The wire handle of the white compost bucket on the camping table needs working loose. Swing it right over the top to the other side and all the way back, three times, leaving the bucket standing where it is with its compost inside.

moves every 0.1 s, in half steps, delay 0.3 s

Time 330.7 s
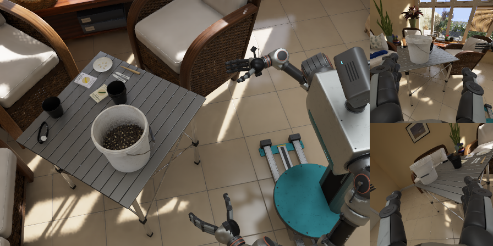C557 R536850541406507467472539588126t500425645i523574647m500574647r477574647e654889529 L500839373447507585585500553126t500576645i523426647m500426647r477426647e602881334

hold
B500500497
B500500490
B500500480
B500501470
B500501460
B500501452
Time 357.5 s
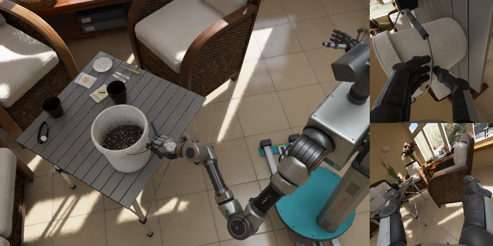C557 R657850588418507556554539575126t500425645i523574647m500574647r477574647e717889485 L439866454415540536513580441004t500512645i523490646m500490646r477490646e533871367

hold
hold
L500500500
hold
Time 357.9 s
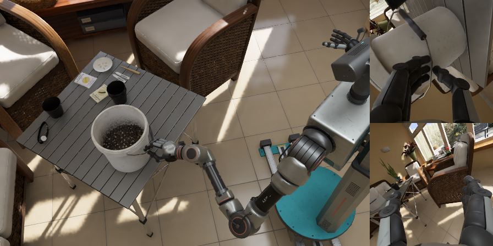C557 R657850588418507556554539575126t500425645i523574647m500574647r477574647e717889485 L437869453412536531508575435004t500512645i523490646m500490646r477490646e534873369

Lt500503500i500498500m500497500r500497500
Lt500509500i500491500m500491500r500491500
L502500498t500503500i500497500m500497500r500497500
L508496497t500507500i500494500m500494500r500493500
L517492494t500503500i500498500m500498500r500498500
L531488489t500508500i500493500m500492500r500492500
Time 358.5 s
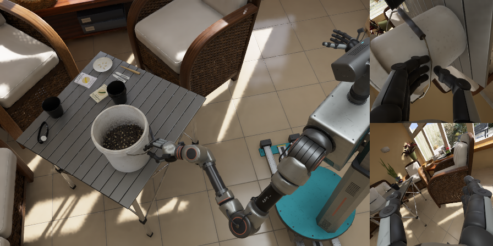C557 R657850588418507556554539575126t500425645i523574647m500574647r477574647e717889485 L437870453412536531508575435014t500516645i523485646m500485646r477485646e534873369

L544484486t500502500i500498500m500498500r500498500
L556476481t500507500i500493500m500493500r500493500
L564472478t500510500i500490500m500490500r500490500
L567472476t500516500i500484500m500485500r500485500
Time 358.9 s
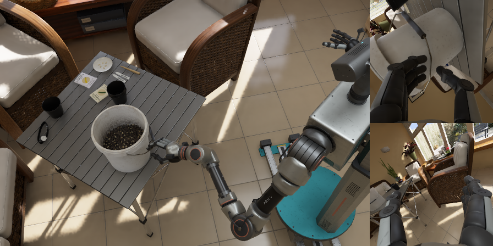C557 R657850588418507556554539575126t500425645i523574647m500574647r477574647e717889485 L444867451412536531508575435024t500521645i523480646m500480646r477480646e537873365

L562474478t500519500i500482500m500482500r500482500
L548480485t500520500i500481500m500481500r500481500
L529488491t500520500i500481500m500480500r500480500e507496487
L513496495t500520500i500481500m500480500r500480500e501496492
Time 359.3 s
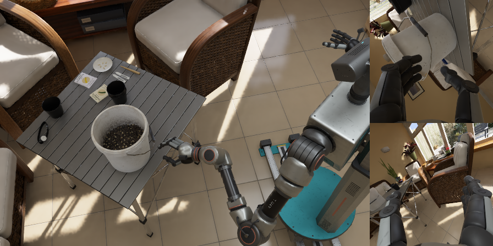C557 R657850588418507556554539575126t500425645i523574647m500574647r477574647e717889485 L459860445412536531508575435055t500537645i523464647m500464647r477464647e543872358

Lt500520500i500483500m500481500r500483500e500498498
Lt500521499i500482500m500485500r500483500
Lt500518500i500486501m500483500r500487501
Lt500512500
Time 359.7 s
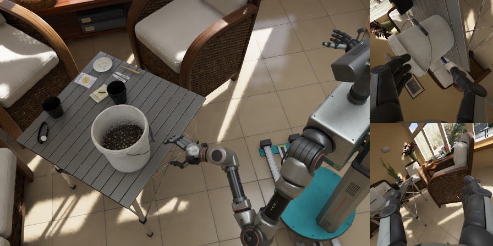C557 R657850588418507556554539575126t500425645i523574647m500574647r477574647e718889485 L462859444412536531508575435094t500556646i523445647m500443647r477444647e544872355

Li500492499r500493499
Lt500505499i500495499r500495499
Lt500503499
hold
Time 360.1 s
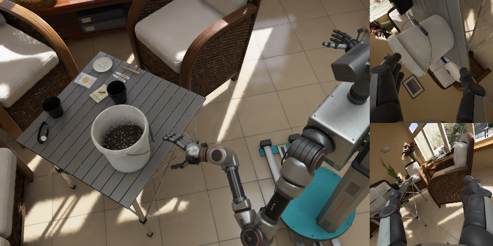C557 R657850588418507556554539575126t500425645i523574647m500574647r477574647e717889485 L462859444412536531508575435126t500573646i523430647m500427647r477430647e544872356

hold
hold
hold
hold
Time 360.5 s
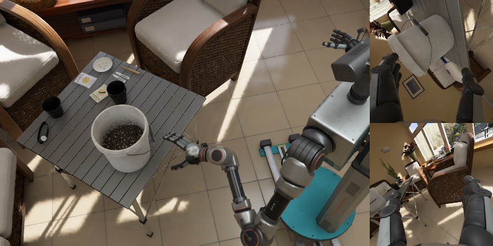C557 R657850588418507556554539575126t500425645i523574647m500574647r477574647e717889485 L462859444412536531508575435126t500576645i523426646m500426647r477426646e544872356

hold
hold
hold
hold
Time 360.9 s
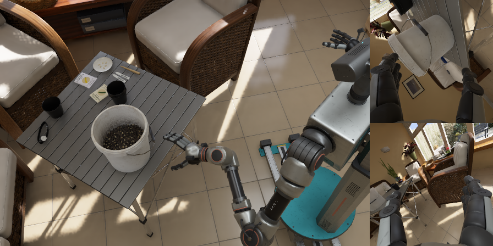C557 R657850588418507556554539575126t500425645i523574647m500574647r477574647e717889485 L462859444412536531508575435126t500576645i523426646m500426647r477426646e544872356

hold
hold
hold
hold
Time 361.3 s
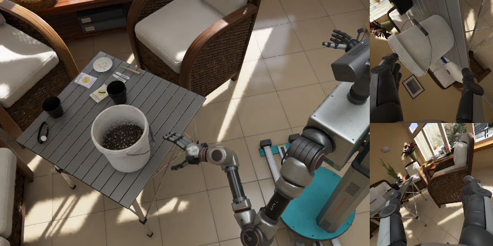C557 R657850588418507556554539575126t500425645i523574647m500574647r477574647e717889485 L462859444412536531508575435126t500576645i523426646m500426647r477426646e544872356

done
